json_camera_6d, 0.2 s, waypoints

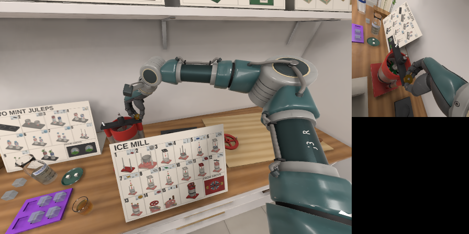R -165 -6 506, 0 79 61, -89 -27 36, 20, tips 15 30 124, 25 65 125, 5 64 125, -10 43 56, -22 41 51. Base. Head -14 37. Camera 570, 0 -79 -61
{"arm": {"position": [-0.165, -0.006, 0.506], "rotation": [-0.450, 0.544, -0.708, -0.893, -0.271, 0.359], "gripper": 0.020, "thumb": [0.015, 0.030, 0.124], "index": [0.025, 0.065, 0.125], "middle": [0.005, 0.064, 0.125], "ring": [-0.010, 0.043, 0.056], "little": [-0.022, 0.041, 0.051]}, "base": [0.000, 0.000, 0.000], "head": [-0.250, 0.650]}

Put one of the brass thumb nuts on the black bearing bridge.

{"arm": {"position": [-0.166, -0.006, 0.506], "rotation": [-0.775, 0.386, -0.500, -0.631, -0.467, 0.619], "gripper": 0.005, "thumb": [0.018, 0.049, 0.118], "index": [0.024, 0.057, 0.123], "middle": [0.005, 0.055, 0.122], "ring": [-0.010, 0.042, 0.056], "little": [-0.021, 0.040, 0.052]}, "base": [0.000, 0.000, 0.000], "head": [-0.249, 0.650]}
